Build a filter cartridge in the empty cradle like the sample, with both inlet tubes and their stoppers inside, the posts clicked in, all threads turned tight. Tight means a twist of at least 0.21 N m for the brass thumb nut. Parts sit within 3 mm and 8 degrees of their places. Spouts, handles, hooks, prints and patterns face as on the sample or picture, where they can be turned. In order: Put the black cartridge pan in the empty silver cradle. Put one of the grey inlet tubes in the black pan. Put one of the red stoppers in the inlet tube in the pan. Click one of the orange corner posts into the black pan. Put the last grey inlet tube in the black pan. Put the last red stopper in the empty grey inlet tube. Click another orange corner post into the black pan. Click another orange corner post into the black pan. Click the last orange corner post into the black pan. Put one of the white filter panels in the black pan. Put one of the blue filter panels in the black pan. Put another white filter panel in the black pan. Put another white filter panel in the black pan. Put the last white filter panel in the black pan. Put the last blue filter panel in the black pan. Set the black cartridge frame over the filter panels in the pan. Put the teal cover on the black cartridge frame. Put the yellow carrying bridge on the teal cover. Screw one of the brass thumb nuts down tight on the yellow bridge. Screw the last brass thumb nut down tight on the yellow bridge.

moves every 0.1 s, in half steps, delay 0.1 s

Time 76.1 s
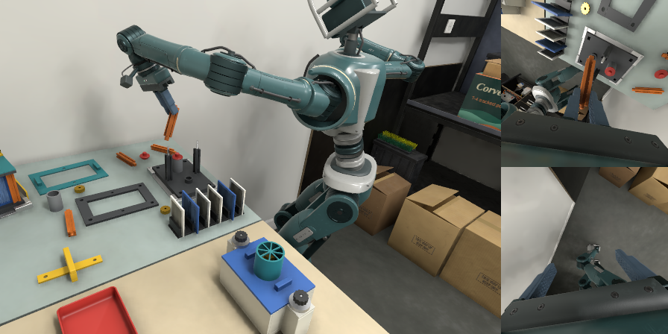C529 R617601642500600501597500477110e679565605 L457592489549587510436528571017e493549442

L511546588533502487500
L509562575532502489500
L507574562532500489500
L505578547531500491500
L503580534530502492500
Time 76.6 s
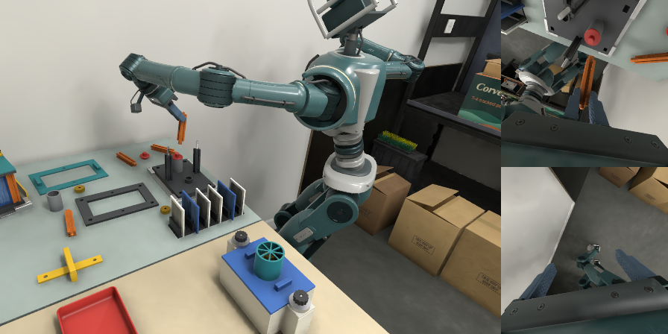C529 R617601642500600501597500477110e679565605 L459609508558574533439513578017e489561447

L503572523526502495500e494544506
L502560513521500496500e496534502
L501542505515500497500
L501524503510500499500
L500512500
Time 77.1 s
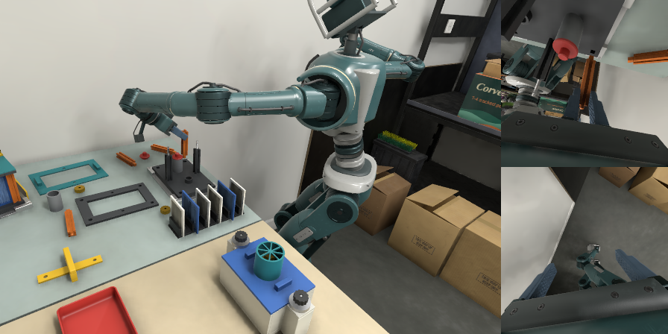C529 R617601642500600501597500477110e679565605 L460624512561564546440500580017e488570448

hold
hold
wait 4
L501502503500498500500
L501504503500494500500
L502506501
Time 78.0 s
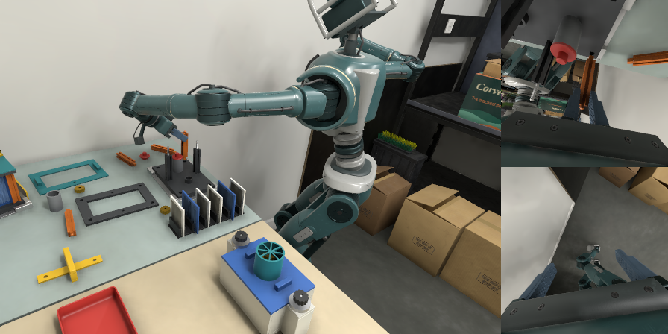C529 R617601642500600501597500477110e679565605 L460624512561564546439500579017e488571447

L500506500
L500506500
L500504500
L500506500
L500506500
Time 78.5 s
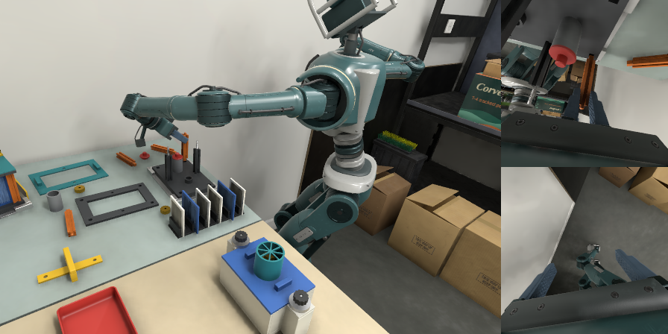C529 R617601642500600501597500477110e679565605 L460626512560564547438500579017e489571447

L500508500
L500508500
hold
hold
hold
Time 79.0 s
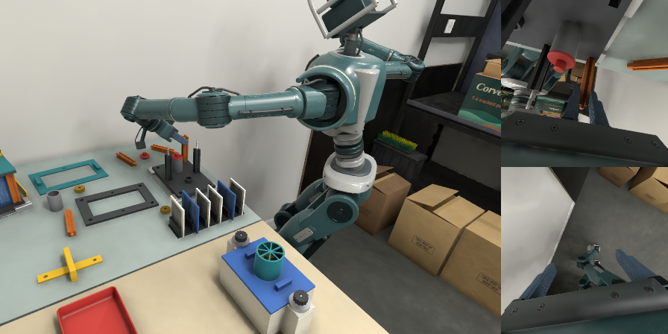C529 R617601642500600501597500477110e679565605 L460628512560564547438500579017e488572447

L500506500
L500512500
L500516500
L500516500
L500520500
L500524500
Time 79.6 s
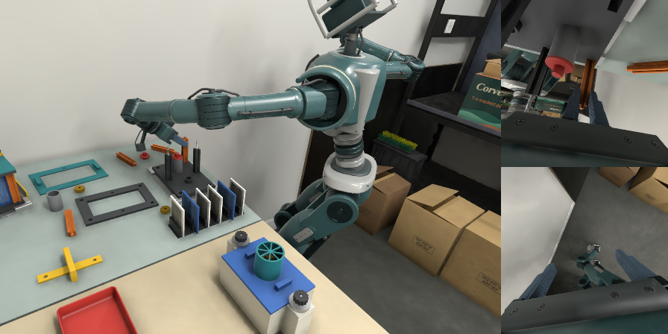C529 R617601642500600501597501477110e679565605 L460629512560564548438499579017e488573448

L500526500
hold
hold
L500512500
L500504500
L500502500
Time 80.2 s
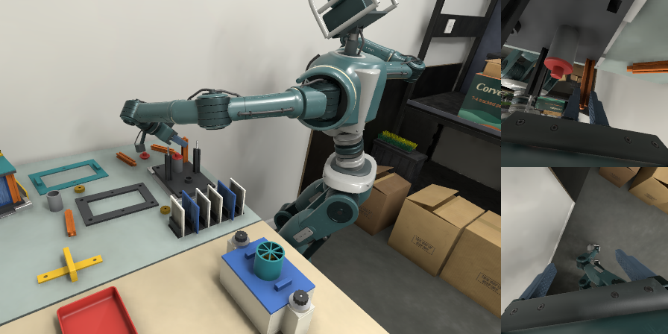C529 R617601642500600501597501477110e679565605 L460630512561563548438500579017e488574448

L500500500497500501513
hold
hold
L500500500
hold
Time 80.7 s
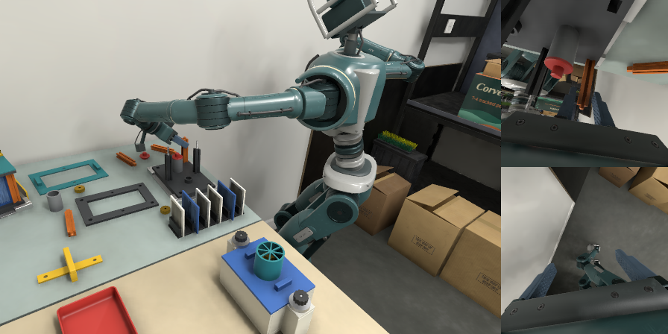C529 R617601642500600501597500477110e679565605 L460630512561564547438500579030e488573448

hold
L500486500
L499470497
L497458494498500503500
L493454484495500509500e506466482
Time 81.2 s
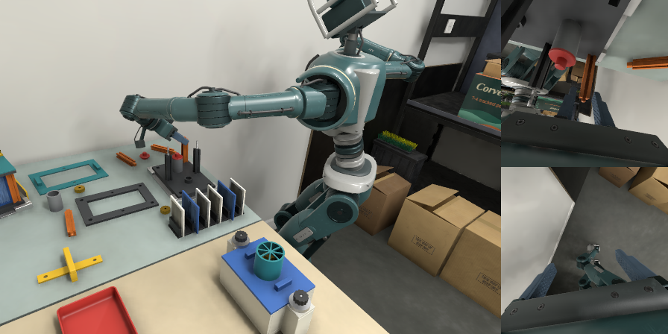C529 R617601642500600501597500477110e679565605 L459624512560565547438500579030e489571446

L484456465488500516500
L475460444482500522500
L471470432480500526500
L466474424478500529500
L465476421477500528500
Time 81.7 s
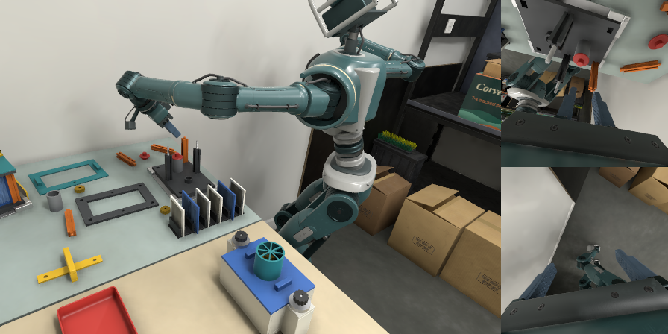C529 R617601642500600501597500477110e679564605 L453614496544583535438500579030e493561438

L463476420477500528500
L462478419476500530500e523474472
L463480418477500531500e523474472
L464480419478502529500
L463484420477500528500
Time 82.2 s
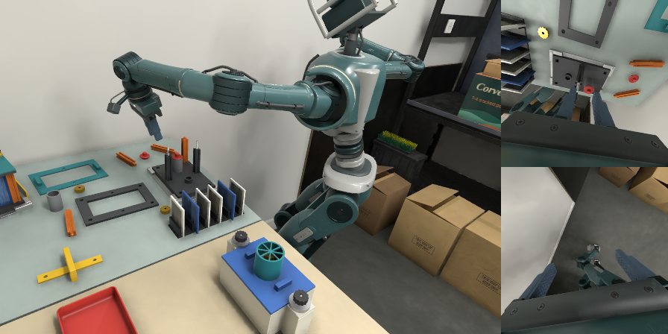C529 R617601642500600501597500477110e679565605 L442608473518597515438500579030e500555430

L466490429479500525500
L471492439482500522500
L480496456488500516500
L487498474492500509500
L494502487495500504500
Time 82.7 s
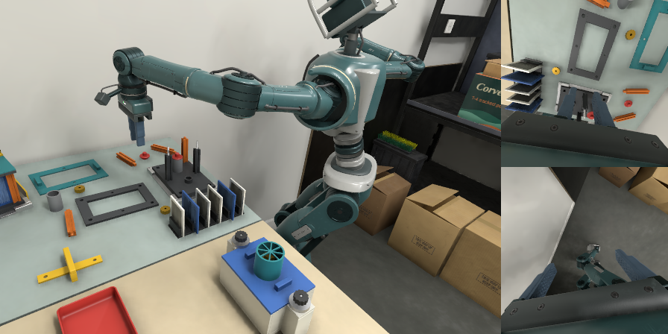C529 R617601642500600501597500477110e679565605 L436606459501600501438500579030e503555426

hold
hold
hold
B503499495
B513495482
B525488464
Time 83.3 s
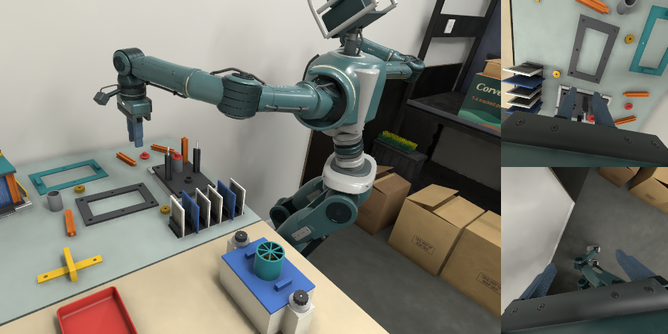C529 R618601642500600501597501476110e679565604 L434606461500600500439500579030e500555429

B535483450
B541480442
B541480441
B536482447
B527487460
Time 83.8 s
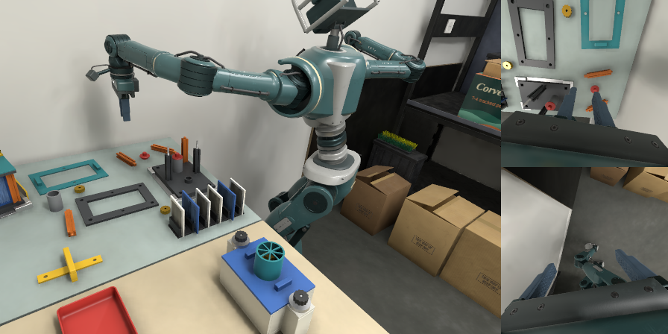C529 R627601653500600501590500457110e680565603 L411606512501600500456500590030e468555469

B515493478
L500498496502500501500
hold
hold
hold
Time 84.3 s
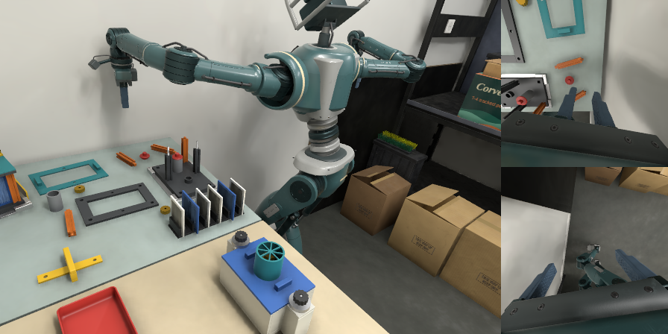C529 R630601656500600501588501452110e680565603 L406606526500600500461500592030e463555476

hold
hold
hold
L495500481499498502500
L491502460498498503500
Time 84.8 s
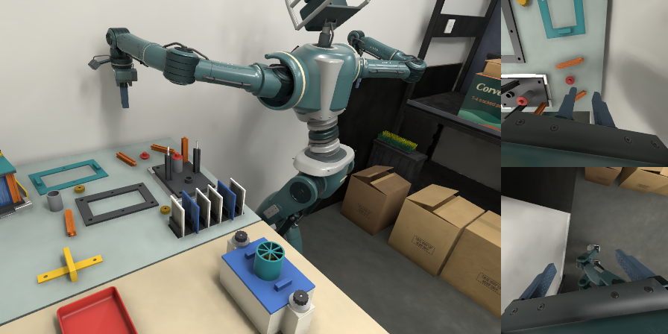C529 R630601656500600501588500452110e680565603 L406606525500600500461500592030e463555476

L486508438499496506500
L481514422497494510524
L478520411494494510500
L477524405494494510500
L478528403495492509500
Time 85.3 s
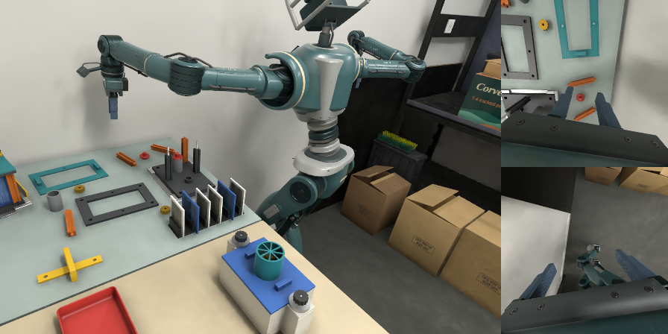C529 R630601656500600501588500452110e680565603 L401610503492600496456500590052e469561465

L478530403495492509500
L476530402494494510500
L477532401493494512500
L478532403494492510500
L478532403494492510500
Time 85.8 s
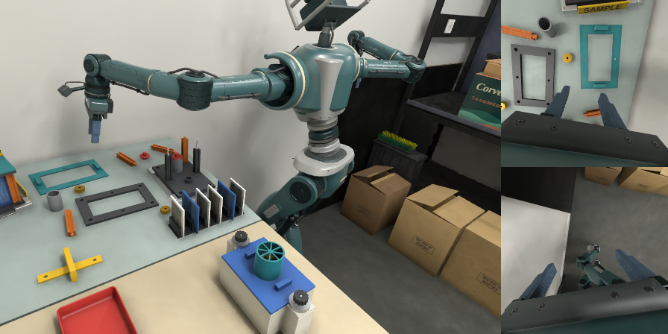C529 R630601656500600501588501452110e680565603 L395619476483598490450500587054e476566457

L478532403494494510500
L478534403494494510500
L478534408494492510500
L481534414495494509500
L483530430495496509500
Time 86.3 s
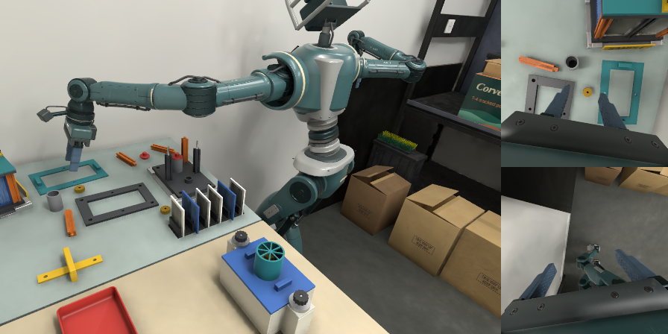C529 R630601656500600501588501452110e680565603 L389628451475596484445500583054e478568455

L486526441494496506500
L490518462495496504500
L494512478
L497506489
hold
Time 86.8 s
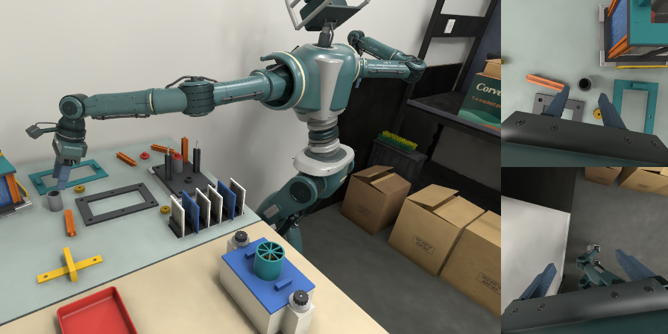C529 R630601656500600501588500452110e680565603 L387633441473594480443500582054e476569456

hold
hold
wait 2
L502498501
hold
hold
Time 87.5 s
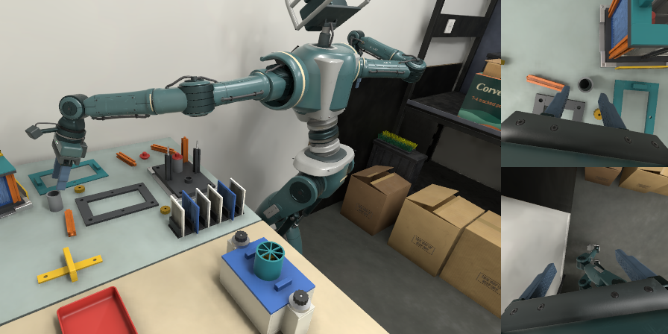C529 R630601656500600501588500452110e680565603 L387632441472594480443500582054e477569456

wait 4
L496512495501500503500
L488526493
L485536491
L485538491
L487536490
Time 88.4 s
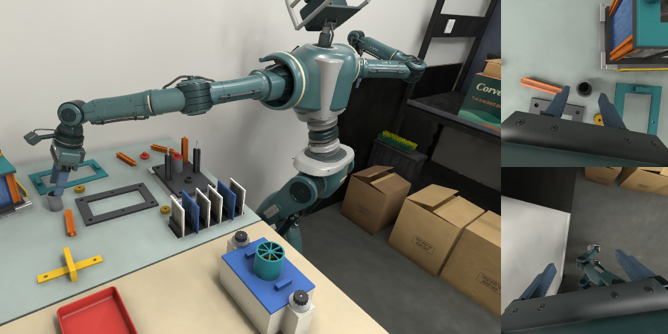C529 R630601656500600501588500452110e680565603 L385637440471594481443499582054e474569459

L490530494
L493520496
L497510498
hold
hold
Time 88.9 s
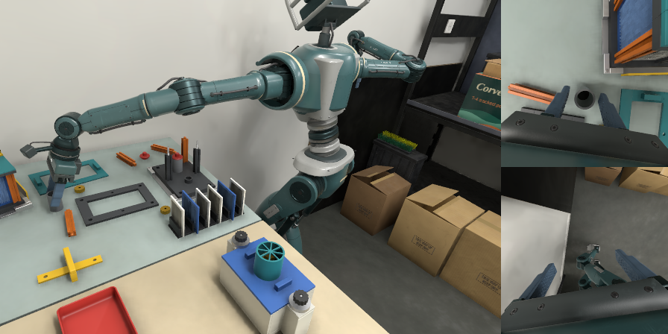C529 R630601656500600501588500452110e680565603 L382644438471594481443499582054e469572465

L500500500500498500460
L500500500500498500460
L500500500500500500460
L500500500500500500460
hold
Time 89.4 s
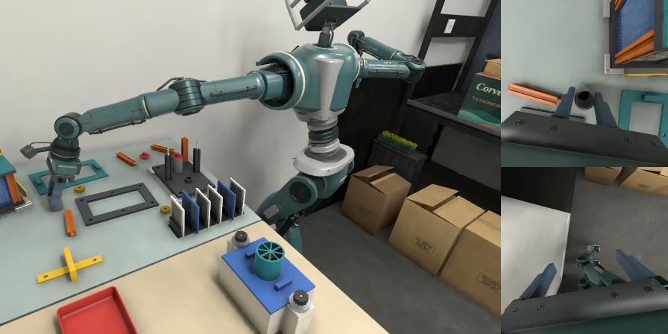C529 R630601656500600501588500452110e680565603 L382644438471594481442499582033e469572465

hold
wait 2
L500488500
L502470501
L505448503
L509430505
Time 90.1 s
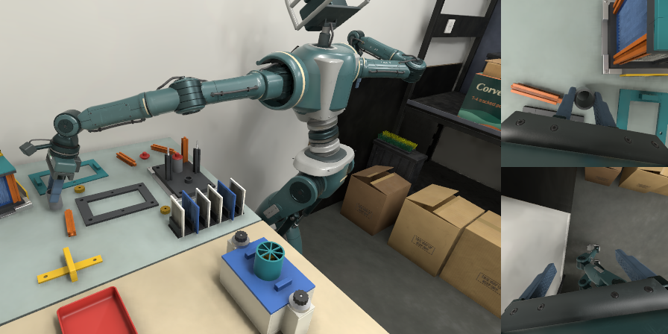C529 R630601656500600501588500452110e680565603 L383640438471594480442499582033e471570462

L517418507501502498500
L525410513
L534408518500508500500
L545410522500514500500
L555418525500522500500
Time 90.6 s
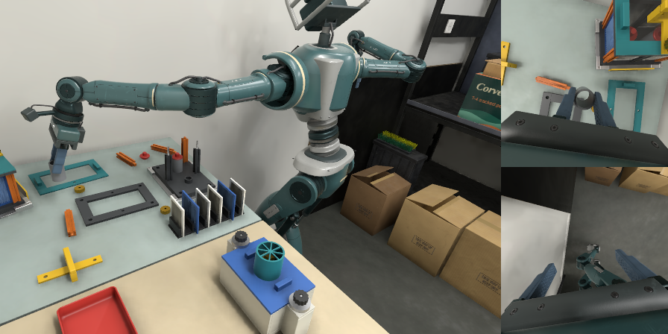C529 R630601656500600501588500452110e680565603 L389616442471594482446499584033e482570451

L562424532500530500500e547534467
L571434537501532498500
L579444540501534498500
L586456544499536497500
L591464547499536497500
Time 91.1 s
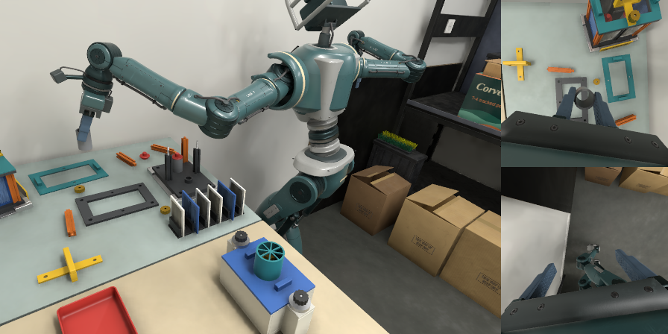C529 R630601656500600501588500452110e680565603 L408597451466594491471499596033e496579442

L591476547499534497500e559514475
L594486549501534498500e567502472
L597498548501536498500e580492471
L596510550501536498500e585484474
L596522550500536496500e584490480
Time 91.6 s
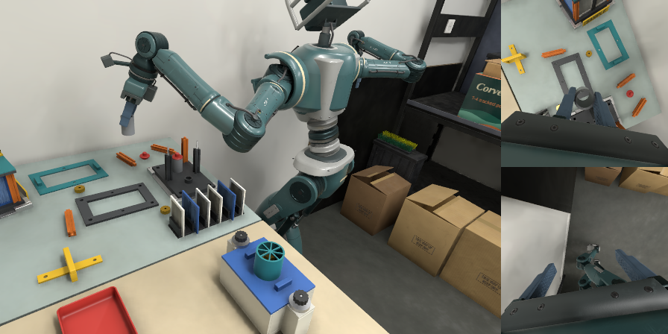C529 R630601656500600501588500452110e680565603 L434593463464593501503500600033e516579436

L593534548500536496500e575510491
L585548545501536498500
L580562542501534498500
L571574537502526497500
L559582530501518498500e572532512
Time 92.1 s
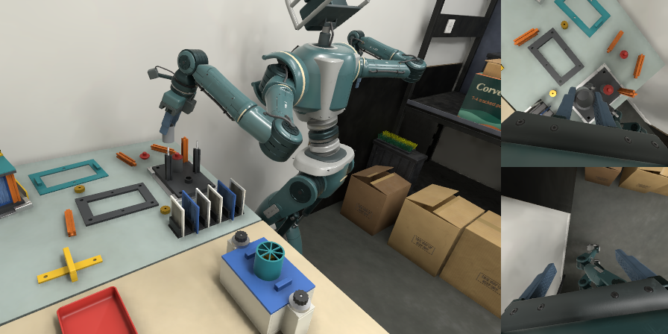C529 R630601656500600501588500452110e680565603 L457605475467594511533501594033e537585435

L545588522501510498500e565532515
L532586517e557504510
L519578511500502500500e540454498
L513568505e527442493
L508546502e510456494
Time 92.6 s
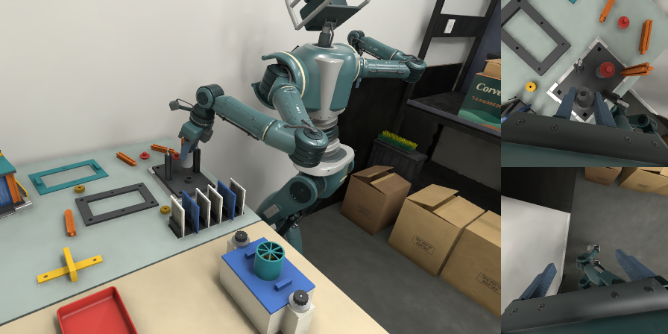C529 R630601656500600501588500452110e680565603 L467628480469594513539500592033e551581437

L504526500e504478498
L500512500e499488497
hold
L500500500
hold
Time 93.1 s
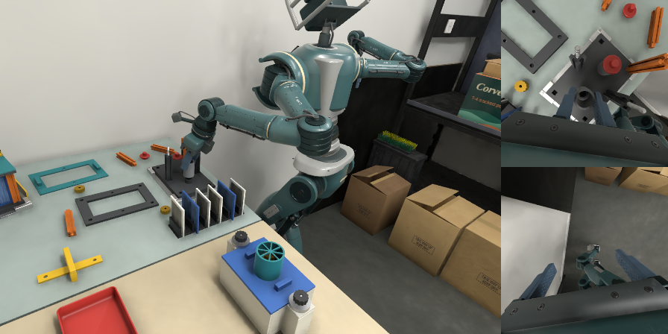C529 R630601656500600501588500452110e680565603 L467633480469594513539500592033e551578436

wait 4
L498504499502500501500
L498510499e501488498
L500510500502500501500e499478497
L500508500e497480498
L500508500e495480497
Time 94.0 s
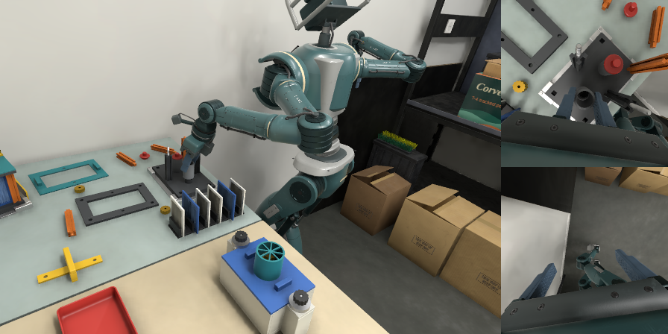C529 R630601656500600501588500452110e680565603 L467635480468594514539499592033e551575436

L500508500e495480497
L500506500e495480497
L500506500e491486499
Le496494500
hold
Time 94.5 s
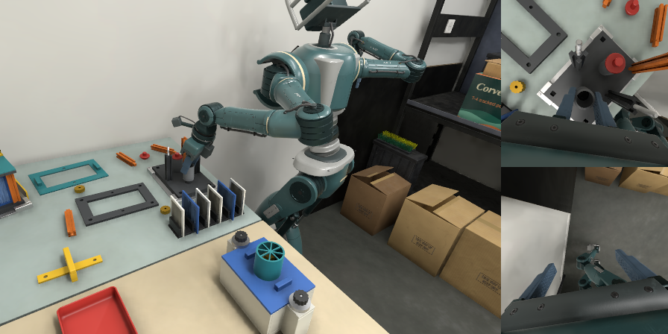C529 R630601656500600501588501452110e680565603 L467637480468594514539499592033e549571435

L500502500
hold
hold
L500508500e496494500
L500512500e492484498
L500516500e487484499
